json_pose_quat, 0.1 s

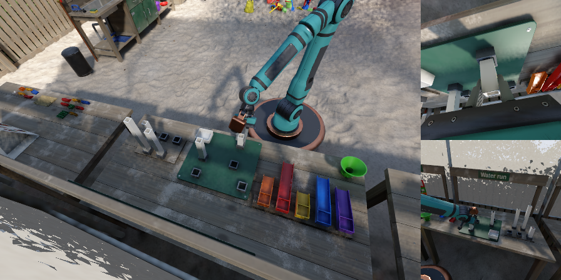R 529 -195 77, 60 3 -80, -5 100 0, 29. Camera 1101 -25 893, -50 -31 -81, -40 91 -11
{"arm": {"position": [0.529, -0.195, 0.077], "rotation": [0.315, -0.026, 0.949, 0.007], "gripper": 0.029}}

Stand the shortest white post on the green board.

{"arm": {"position": [0.529, -0.194, 0.070], "gripper": 0.018}}
